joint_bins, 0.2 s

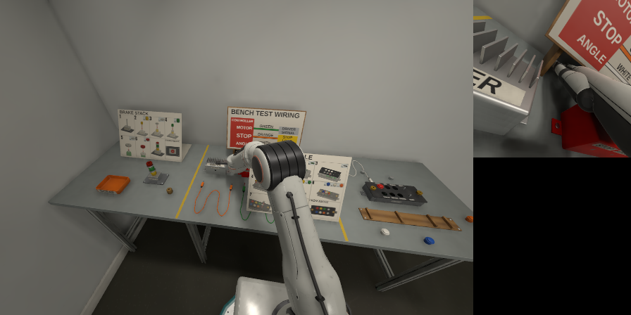R joints -25 43 93 -96 30 104, 772 233 823, 20 -6 -98, 97 -16 20, 41, tips 78 148 105, 38 204 137, 6 217 144, -25 206 138, -57 175 120. Torso joints 504. Base. Head 8 41. Camera 26 170 1578, 75 11 -66, 14 -99 0

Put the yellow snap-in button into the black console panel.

128 128 128 128 128 128 78 128 128 128 128 128 128 128 128 128 128 128 128 128 128 128 128 128 128 128 128 128
